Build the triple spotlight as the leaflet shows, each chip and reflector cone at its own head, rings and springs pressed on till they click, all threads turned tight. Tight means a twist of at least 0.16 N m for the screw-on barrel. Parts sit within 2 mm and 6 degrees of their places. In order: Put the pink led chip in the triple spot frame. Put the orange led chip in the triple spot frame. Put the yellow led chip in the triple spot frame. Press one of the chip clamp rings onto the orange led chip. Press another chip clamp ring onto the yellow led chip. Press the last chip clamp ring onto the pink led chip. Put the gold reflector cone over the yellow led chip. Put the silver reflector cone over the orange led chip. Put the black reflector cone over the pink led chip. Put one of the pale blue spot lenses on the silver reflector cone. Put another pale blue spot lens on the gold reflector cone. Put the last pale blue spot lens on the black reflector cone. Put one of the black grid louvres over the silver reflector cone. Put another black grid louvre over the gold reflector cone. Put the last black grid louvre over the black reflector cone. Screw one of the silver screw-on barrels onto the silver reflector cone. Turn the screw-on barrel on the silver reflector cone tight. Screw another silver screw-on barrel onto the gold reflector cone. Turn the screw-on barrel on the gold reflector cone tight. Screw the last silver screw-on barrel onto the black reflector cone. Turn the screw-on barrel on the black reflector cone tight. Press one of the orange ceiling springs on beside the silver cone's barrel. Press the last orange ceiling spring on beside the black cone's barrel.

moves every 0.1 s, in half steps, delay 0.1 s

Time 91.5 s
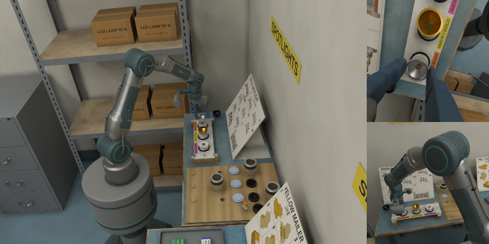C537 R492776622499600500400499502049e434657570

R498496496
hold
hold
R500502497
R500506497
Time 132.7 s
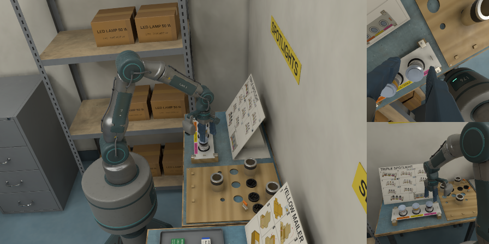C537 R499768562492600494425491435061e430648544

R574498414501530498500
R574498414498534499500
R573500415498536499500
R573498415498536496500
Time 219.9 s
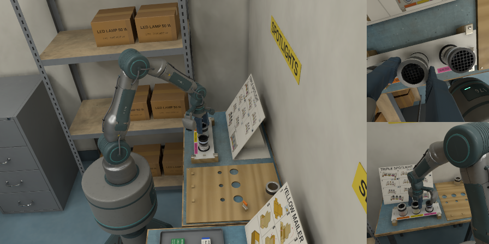C537 R494777592500600500439500420059e431651556

R482498522500614500500
R487498526500614500500
R493498528501614498500
R499498527501614498500
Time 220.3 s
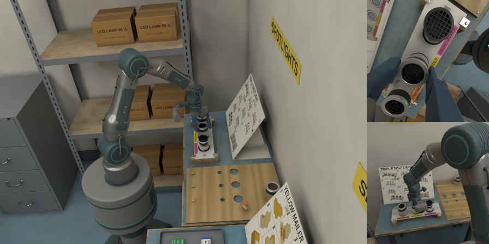C537 R491777597500600499400500491059e430651558

R506498525501612498500
R511498524501612498500
R517498521503614497500
R522498518501614496500
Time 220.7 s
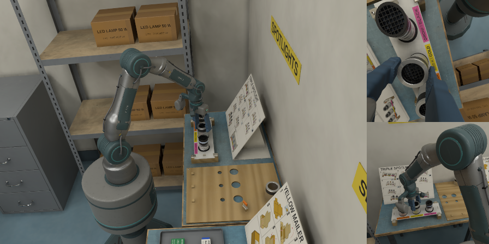C537 R493777602499600499426500567059e432652561

R524498512500614497500
R526498506500614497500
R527498501498612496500
R528498494497612497500
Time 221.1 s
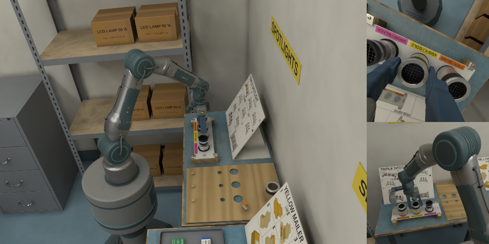C537 R498777605499600501499499600059e435655562

R527498488497614497500
R524498483497614497500
R520498478496612499500
R516498474496612499500
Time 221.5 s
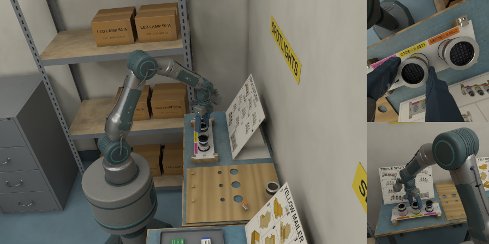C537 R503777603499600501573499569059e438656562

R510498472496612499500
R504498473497602500500
R500498477497584500500
R498498483497554500500
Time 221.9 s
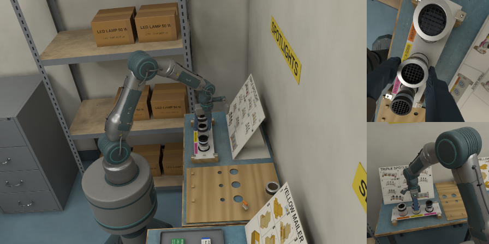C537 R505777598500600502600500499059e439656560

R498498490497524500500
R498498496
hold
R498498499499500502500
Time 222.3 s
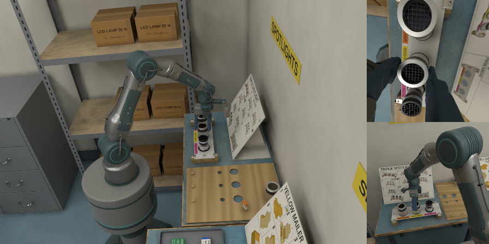C537 R505777596500600500598500482059e439655559

hold
hold
R498498499500500500510
R498498499500500500507
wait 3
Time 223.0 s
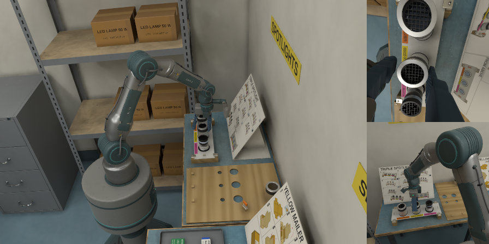C537 R505777596500600500598500482069e439655559

hold
R500496500500486500500
R502498507500462500500
R502498517500434500500
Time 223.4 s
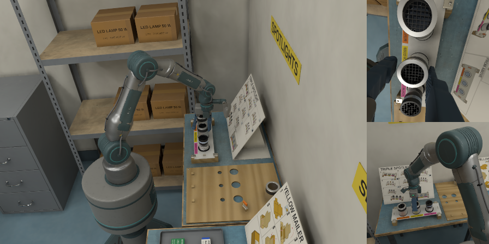C537 R506777597500600500599500485067e439655559

R498498524502408501500
R490498525502392501500
R483498525502386501500
R477496522502386501500
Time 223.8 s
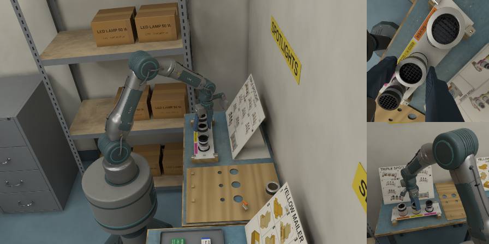C537 R505777601500600500590501544067e440657562

R473496517502386501500
R470496509503386500500
R466498504503386500500
R467498499502386501500
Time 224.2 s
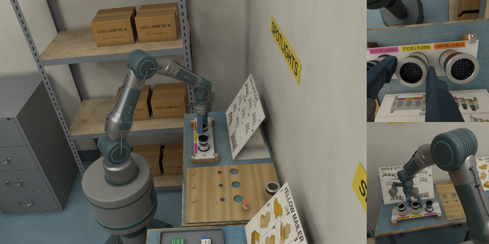C537 R500777605500600500528500596067e437656563

R468498492500386503500
R470496486502386501500
R472496480502388501500
R476496476500388500500
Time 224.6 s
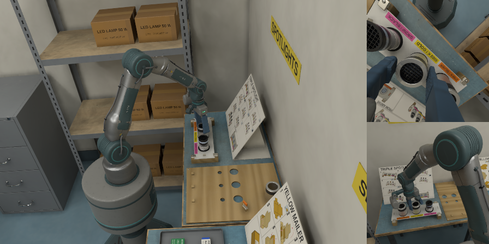C537 R494777604500600500448500585067e433653562

R481498472500386500500
R487498469500386500500
R493498467502386501500
R501498467499386502500
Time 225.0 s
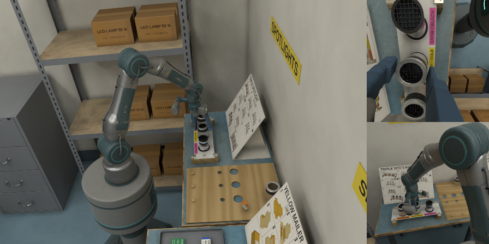C537 R490777599501600500402501520067e430651559

R508496468499386502500
R513496472500386500500
R517496473500386500500
R520498478500386500500
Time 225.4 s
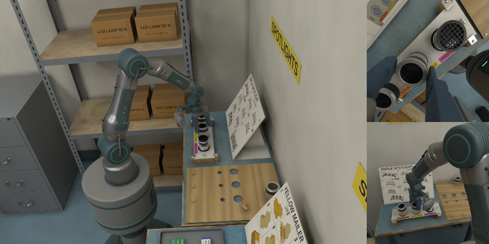C537 R492777593500600500419500442067e430650556

R527498483500386500500
R527498491500398500500
R521498499501418498500
R512498502501446498460
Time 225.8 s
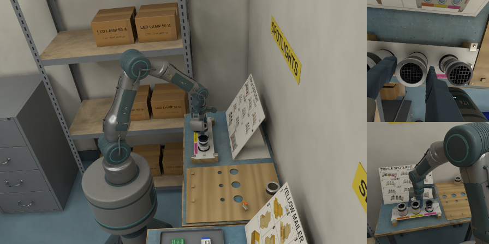C537 R497777590500600500485500401067e433652555

R504496501500474500460
R500496500500494500460
R500498497500500500490
R495498496500516500490
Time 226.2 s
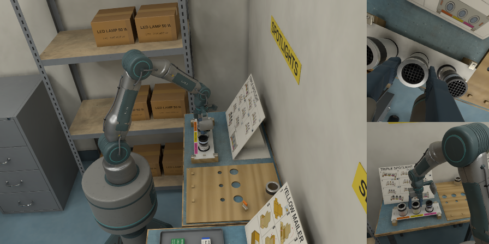C537 R499777590500600500510500400059e434652556

R488498498500540497490
R483498499498570499500
R475498503498598499500
R473498509498614499500
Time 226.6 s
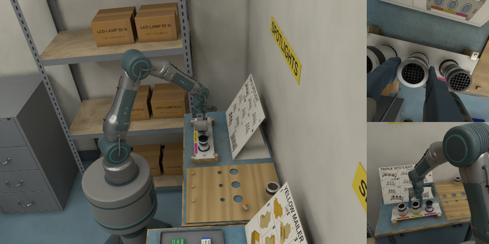C537 R497777590500600500483500401059e433652556

R473498514500620500500
R479498519499620502500
R482498522500618500500
R489498527500618500500
